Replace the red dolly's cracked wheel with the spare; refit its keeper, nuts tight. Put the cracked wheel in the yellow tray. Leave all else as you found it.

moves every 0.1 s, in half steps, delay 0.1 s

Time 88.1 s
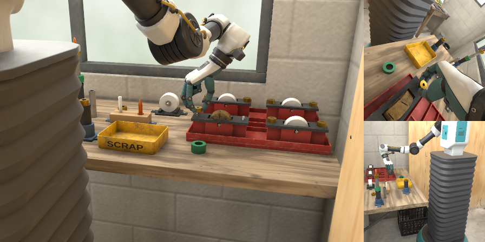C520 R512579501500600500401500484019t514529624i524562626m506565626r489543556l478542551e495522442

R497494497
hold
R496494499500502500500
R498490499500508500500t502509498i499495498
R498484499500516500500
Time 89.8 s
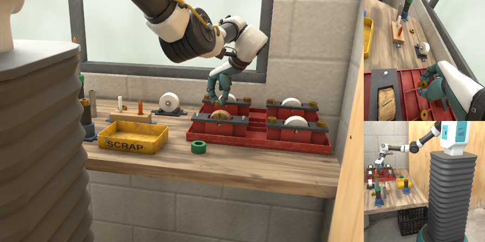C520 R530581521499600500445500583018t516529624i523562625m507564625r489543556l478542551e501521438

R496538499501522498500
R496524499t500512497i499494498m500495498
R497518497t500509497i499495498m500496498
R496512499
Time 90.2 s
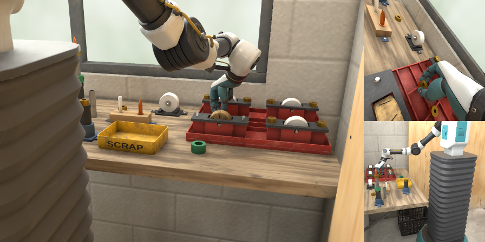C520 R530590522499600500462500592018t516530624i523562625m507564625r489543556l478542551e498524437

R497506497t500509498
Rt500510498
hold
hold
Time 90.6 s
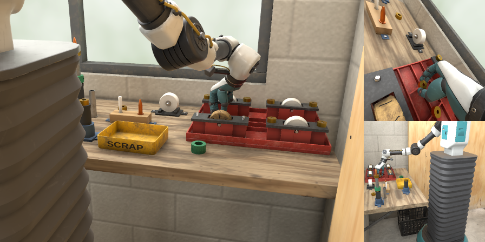C520 R530592522499600500462500592019t515529624i523562625m507564624r489543556l478542551e497524437

hold
Rt500508498i500496499m500497499
Rt500503500i500499500m500499500
Rt500499500i500501500m500501500
